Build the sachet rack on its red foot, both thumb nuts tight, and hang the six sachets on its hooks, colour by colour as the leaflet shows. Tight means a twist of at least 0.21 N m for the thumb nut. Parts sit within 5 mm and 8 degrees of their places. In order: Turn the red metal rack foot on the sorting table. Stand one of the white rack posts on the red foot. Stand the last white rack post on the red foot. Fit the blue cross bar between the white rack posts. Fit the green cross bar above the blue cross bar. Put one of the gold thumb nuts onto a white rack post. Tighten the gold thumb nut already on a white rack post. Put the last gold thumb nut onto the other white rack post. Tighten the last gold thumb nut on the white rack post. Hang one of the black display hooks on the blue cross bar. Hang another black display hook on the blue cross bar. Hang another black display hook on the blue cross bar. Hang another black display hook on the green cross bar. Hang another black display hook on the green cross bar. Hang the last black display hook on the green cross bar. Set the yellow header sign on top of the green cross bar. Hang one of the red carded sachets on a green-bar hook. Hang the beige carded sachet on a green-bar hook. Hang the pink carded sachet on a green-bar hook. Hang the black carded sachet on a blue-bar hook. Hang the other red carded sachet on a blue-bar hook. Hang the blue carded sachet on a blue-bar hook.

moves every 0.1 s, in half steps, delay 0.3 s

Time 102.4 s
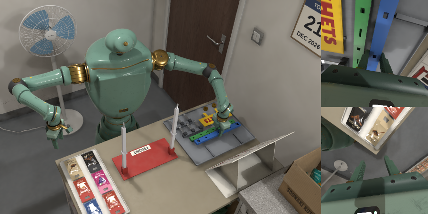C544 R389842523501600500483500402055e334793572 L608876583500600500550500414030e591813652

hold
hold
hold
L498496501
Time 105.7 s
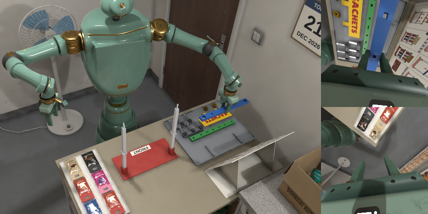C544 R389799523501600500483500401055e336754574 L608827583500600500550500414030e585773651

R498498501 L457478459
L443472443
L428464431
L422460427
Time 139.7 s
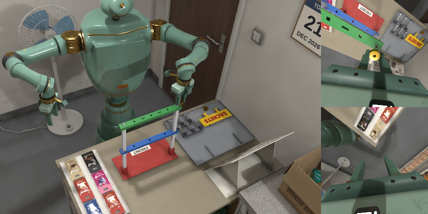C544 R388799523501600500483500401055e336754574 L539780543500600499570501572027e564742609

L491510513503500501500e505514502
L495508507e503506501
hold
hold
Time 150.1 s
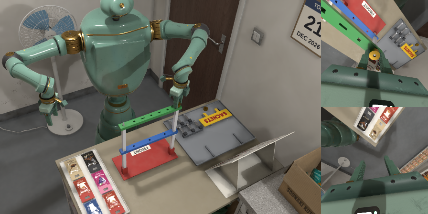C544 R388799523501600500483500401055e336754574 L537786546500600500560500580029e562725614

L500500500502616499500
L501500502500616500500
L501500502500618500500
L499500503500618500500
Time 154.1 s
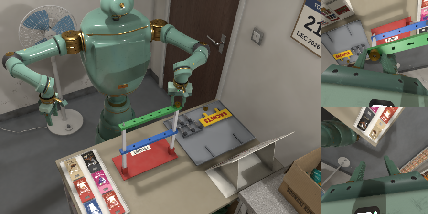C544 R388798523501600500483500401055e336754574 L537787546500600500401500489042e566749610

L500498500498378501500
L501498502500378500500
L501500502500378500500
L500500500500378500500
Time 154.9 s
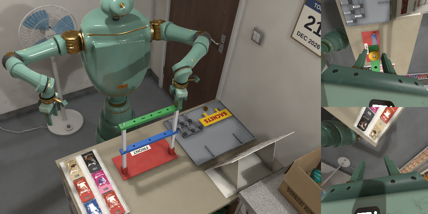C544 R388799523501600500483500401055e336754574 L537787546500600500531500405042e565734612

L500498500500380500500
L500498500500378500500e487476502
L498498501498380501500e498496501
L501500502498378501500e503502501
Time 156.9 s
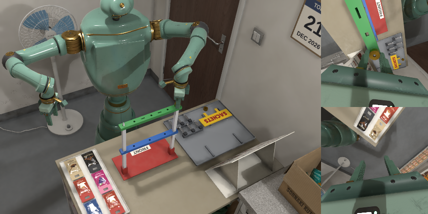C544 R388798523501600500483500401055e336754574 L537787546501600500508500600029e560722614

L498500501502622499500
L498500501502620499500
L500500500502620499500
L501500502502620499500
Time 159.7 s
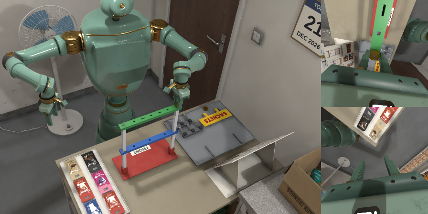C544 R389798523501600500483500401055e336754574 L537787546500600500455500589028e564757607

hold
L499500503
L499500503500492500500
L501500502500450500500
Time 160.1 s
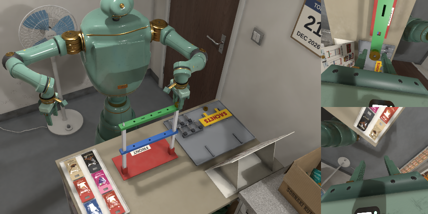C544 R388799523501600500483500401055e336754574 L537787546500600500455500589042e564757607

L500498500500406500500
L500498500500384500500
L501498502498380501500
L501498502498378501500
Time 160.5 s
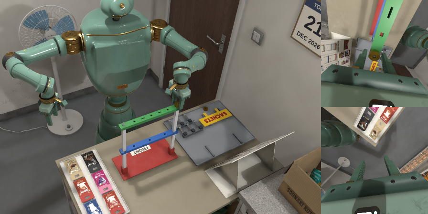C544 R388799523501600500483500401055e336754574 L537787546501600500435500576042e564756608

L501498502498378501500
L500498500500378500500
L498498501500378500500
L498498501500378500500
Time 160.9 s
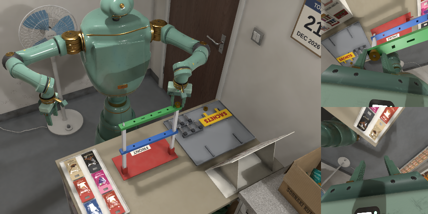C544 R388798523501600500483500401055e336754574 L537787546500600500400500499042e566748610

L501498502498378501500
L501498502498378501500
L501498502498378501500
L498498501501380502500
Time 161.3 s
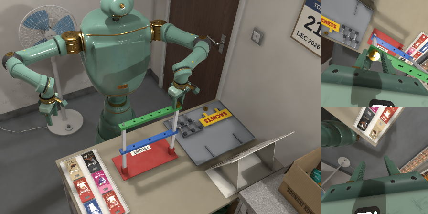C544 R388799523501600500483500401055e336754574 L537787546500600501438501421042e566741611

L498498501501380502500
L500498500500378500500
L501498502500378500500
L501498502498380501500
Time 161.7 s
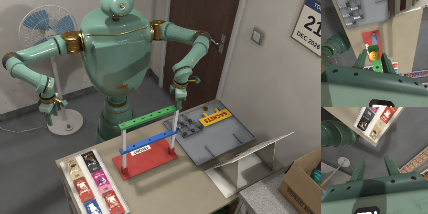C544 R389798523501600500483500401055e336754574 L537787546499600500522500402042e565734612

L500498500498380501500
L500498500500380500500
L501498502500378500500e494486501
L501500502498378501500e503500501
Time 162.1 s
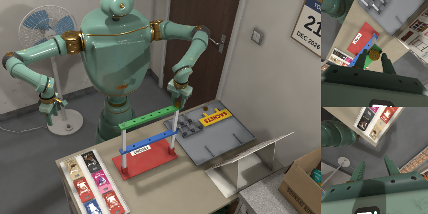C544 R389798523501600500483500401055e336754574 L537787546500600500589500455042e562727614

L501500502498380501500e503502501
L501500502498380501500e497496499
L500498500498380501500e497496499
L498498501499378503500e499500498
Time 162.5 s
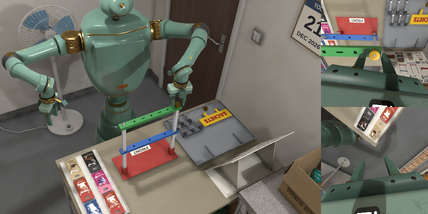C544 R388799523501600500483500401055e336754574 L537787546500600499591500541042e561723614

L498498501501386502496
L501500502500428500500e494490501
L500498500500472500496
L501500502500496500496
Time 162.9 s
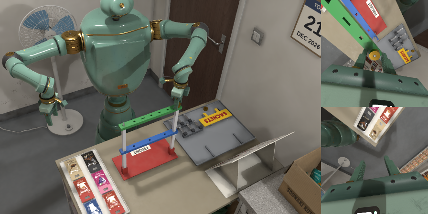C544 R388799523501600500483500401055e336754574 L537787546500600500527500596042e560723614

L501500502500500500496
L501500502500500500496
L500498500500500500496
L500498500498500501496
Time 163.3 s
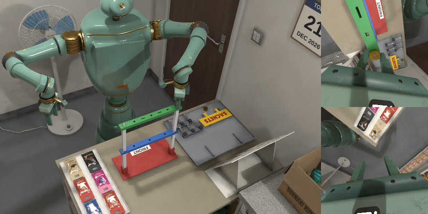C544 R388798523501600500483500401055e336754574 L537787546500600500505500600034e559721614

hold
L498498501500500500496
L498498501500508500500
L498498501500550500500
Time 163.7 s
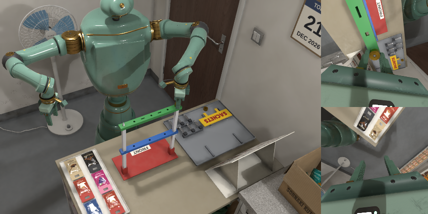C544 R388799523501600500483500401055e336754574 L537787546500600500505500600029e559721614

L501498502500594500500
L501498502500616500500
L498498501500622500500
L498498501500622500500
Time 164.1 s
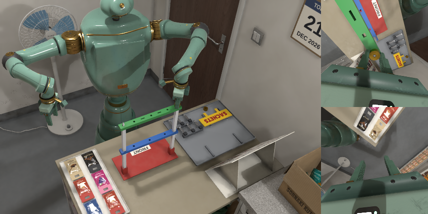C544 R388799523501600500483500401055e336754574 L537787546500600500528500596029e560723614

L498500501500620500500
L499500503500620500500
L499500503499620498500
L501500502499622498500
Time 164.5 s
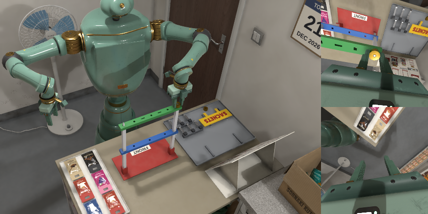C544 R389799523501600500483500401055e336754574 L537787546500600500592500540029e564731613

L500500500502620499500
L500500500502620499500
L498500501500620500506
L499500503500622500500
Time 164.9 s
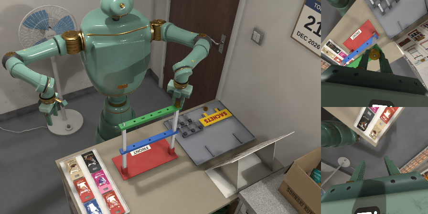C544 R388798523501600500483500401055e336754574 L537787546499600499589500454029e566738612

L499500503499620498506
L498500501499622498506
L500500500500620500500
L500502500500622500500
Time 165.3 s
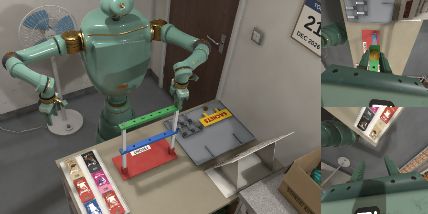C544 R389798523501600500483500401055e336754574 L537787546499600500521501402028e566745610

L501502502500622500500
L499502503499620498500e495522494
L498502501499622498500e500504500
L500502500500620500500e500498500
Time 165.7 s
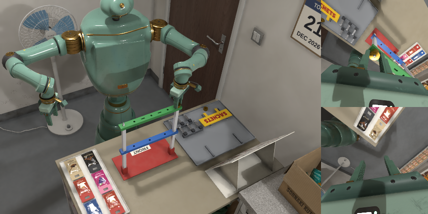C544 R388798523501600500483500401055e336754574 L537787546500600501438500421028e565752609

L500502500500620500500e500504500
L500502500500620500500e500502500
L500502500500620500500e500504500
L500502500500622500500e500506500
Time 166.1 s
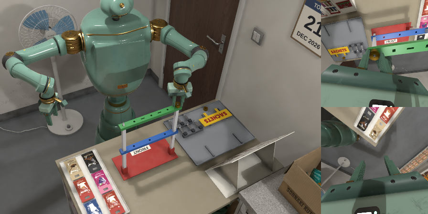C544 R388798523501600500483500401055e336754574 L537787546500600500400500497028e565754608

L500502500499614498500
L500502500499572498500
hold
L501502502500504500500
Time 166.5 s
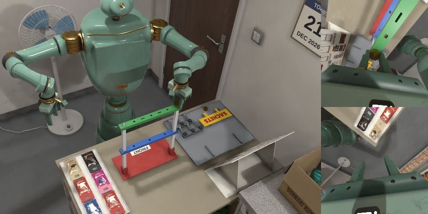C544 R388799523501600500483500401055e336754574 L537787546500600500434500575028e564755608

hold
L500502500500498500514
hold
hold
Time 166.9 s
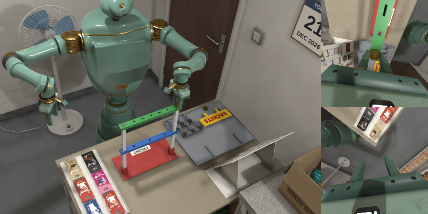C544 R388798523501600500483500401055e336754574 L537787546500600500452500588028e564757608

L499498503
L499498503500492500500
L501498502500454500500
L501498502500412500500
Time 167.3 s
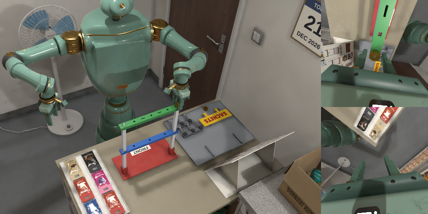C544 R388799523501600500483500401055e336754574 L537788546500600500451500587042e564757608

L501498502500390500500
L500498500500386500500
L500498500498384501500
L500498500498386501500
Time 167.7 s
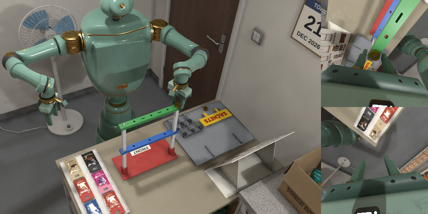C544 R389799523501600500483500401055e336754574 L537787546500600500420500560042e565754608

L501498502500386500500
L499498503500386500500
L499498503500386500500
L500498500498386501500
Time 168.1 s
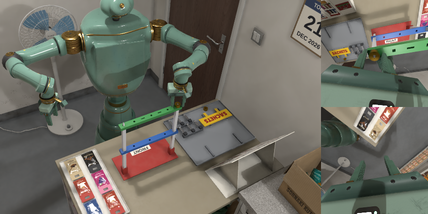C544 R388798523501600500483500401055e336754574 L537787546500600500402500480042e566747610

L500498500498386501500
L500498500500384500500
L501498502500384500500
L501500502500386500500
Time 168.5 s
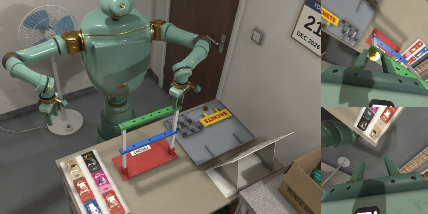C544 R388799523501600500483500401055e336754574 L537787546500600500449500414042e566740611

L501500502498386501500
L500498500498386501500
L498498501501386502500
L498498501501386502500
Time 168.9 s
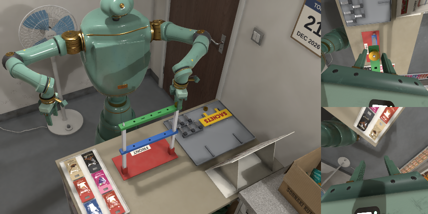C544 R388799523501600500483500401055e336754574 L537788546500600500530500405042e564733613

L500498500498386501500
L501498502498392501496
L501498502500432500500e496492502
L501500502500474500496
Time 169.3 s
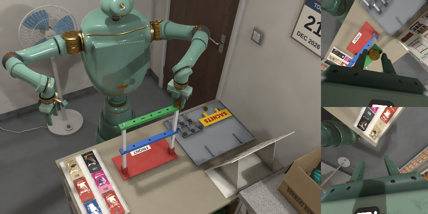C544 R388799523501600500483500401055e336754574 L537787546500600500591500458042e562727613

L500500500500496500500
L498500501500500500496
hold
L501498502500500500496
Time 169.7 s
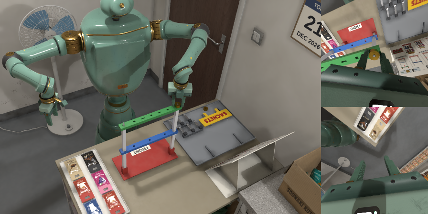C544 R388798523501600500483500401055e336754574 L537787546500600500600500498034e561724614

hold
L501498502500508500496
L498500501500548500500
L498500501500588500500
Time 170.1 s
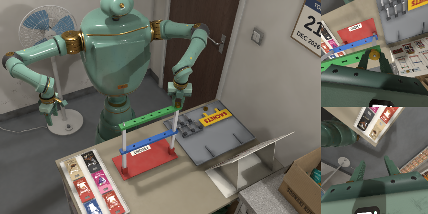C544 R388799523501600500483500401055e336754574 L537787546500600500600500499030e561724614

L501500502502610499500
L501500502502614499500e512532497
L501500502500612500500
L501500502500612500500
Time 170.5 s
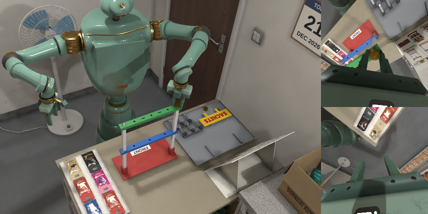C544 R388798523501600500483500401055e336754574 L537787546500600500590500457029e562727613

L501500502500614500500
L500500500500614500500
L498500501500614500500
L498500501499612498500e501524493
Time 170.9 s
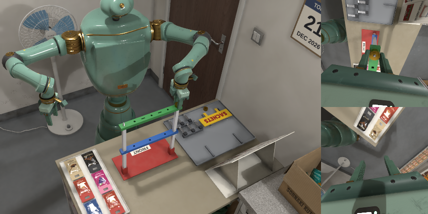C544 R388798523501600500483500401055e336754574 L537787546499600500530500405029e565734613

L498500501499614498500
L498500501500614500500
L501500502500614500500
L501500502500614500500
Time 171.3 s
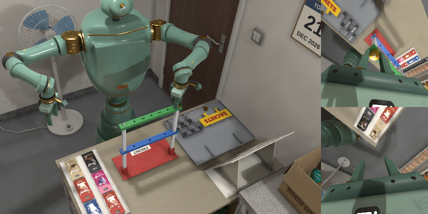C544 R389799523501600500483500401055e336754574 L537788546500600500449500414029e566741611

L500500500500612500500
L498500501500612500506
L498500501500614500500
L498500501500614500500
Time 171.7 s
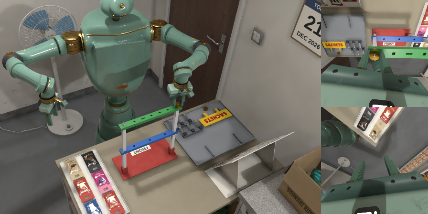C544 R389798523501600500483500401055e336754574 L537787546500600500402500479029e566747610

L500500500500614500500e496522495
L500500500500606500500
L500500500500568500500
L498500501500526500500
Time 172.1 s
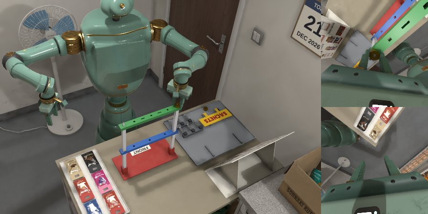C544 R389798523501600500483500401055e336754574 L537787546500600500419500558029e565754608

hold
hold
L501500502500500500514
L501500502500500500512
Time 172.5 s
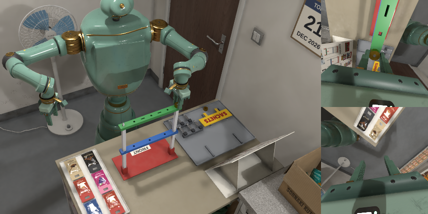C544 R389798523501600500483500401055e336754574 L537788546500600500449500586029e564757608

hold
hold
L500498500500492500500
L500498500500452500500
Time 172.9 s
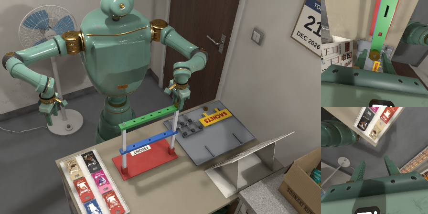C544 R388799523501600500483500401055e336754574 L537788546500600500449500586041e564757608

L498500501500410500500
L501500502500390500500
L501498502500386500500
L501496502498384501500
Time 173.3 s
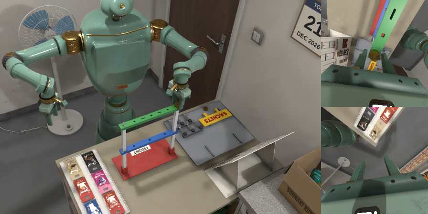C544 R388799523501600500483500401055e336754574 L537788546500600500431500572041e564756608

L501498502498386501500
L501498502500386500500
L498498501500386500500
L498498501500384500500
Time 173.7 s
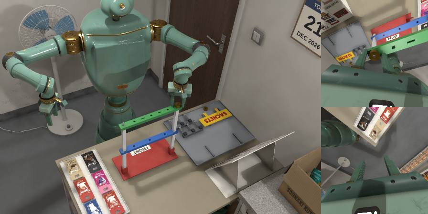C544 R388799523501600500483500401055e336754574 L537788546500600500400500497041e566748610

L498498501500384500500
L500498500500384500500
L500498500498386501500
L501498502498388501500
